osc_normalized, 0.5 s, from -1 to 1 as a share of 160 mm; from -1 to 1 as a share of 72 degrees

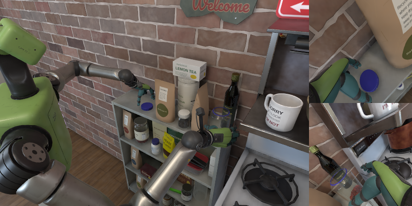R 724 -99 1063, 47 76 -44, 85 -53 1, 96, tips 15 -12 123, 21 106 124, 4 106 125, -13 107 122, -28 104 102. L 523 372 981, 1 0 -100, -93 -37 -1, 93, tips 15 7 124, 24 -101 125, 6 -101 125, -10 -40 66, -21 -39 59. Camera 281 -667 1626, 23 82 -53, 95 -30 -5

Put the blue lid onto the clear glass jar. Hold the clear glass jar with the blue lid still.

[0.084, 0.125, -0.071, 0.000, 0.000, 0.000, -1.00, 0.000, 0.000, 0.000, 0.000, 0.000, 0.000, 0.000, 0.000, 0.000, 0.000, 0.000, 0.000, 0.000, 0.000, 0.000, 0.004, -0.029, -0.087, 0.000, 0.007, -0.001, -0.77, 0.001, -0.020, 0.002, -0.001, 0.019, 0.000, 0.003, 0.025, 0.000, 0.001, -0.006, 0.001, -0.002, -0.006, 0.000]
